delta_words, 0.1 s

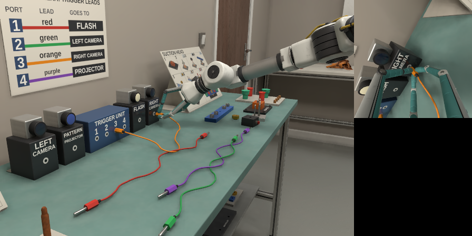R -62 326 1193, -71 59 39, 52 81 -28, 9, tips 0 -7 197, 10 8 199, -10 8 199. Base. Camera 371, 0 28 96, 100 0 0

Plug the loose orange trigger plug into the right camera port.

R left 12 down 2 away 5 tipaway 0 open 29t500523490i465477479m536476480 B500500500
